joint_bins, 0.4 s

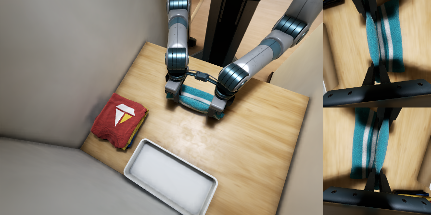R joints 6 0 -16 104 0 -101 -66, 504 -137 59, 16 1 -99, 98 -15 16, 13. L joints 14 -1 -30 95 6 -97 -68, 529 29 60, 15 -7 -99, -98 15 -16, 14. Torso joints 920. Camera 789 -23 812, -27 -21 -94, -31 94 -12

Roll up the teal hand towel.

111 133 115 168 107 138 135 14 112 138 119 173 112 137 134 15 128
